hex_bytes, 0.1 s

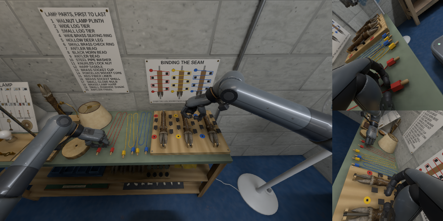R 121 364 379, 1 100 0, -89 0 45, 4, tips 18 32 107, 25 61 109, 6 44 75, -13 40 67. L -355 542 341, 0 100 5, -97 1 -22, 4, tips 17 -32 107, 25 -61 109, 6 -44 75, -13 -41 67. Base. Head 0 40. Camera 1286, 0 64 77, 100 0 0

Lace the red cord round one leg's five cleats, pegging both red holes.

800800800800800800F45800800800800800800800800800800800800800800815800800800F57800800800800800800800800800800800800800800800800800
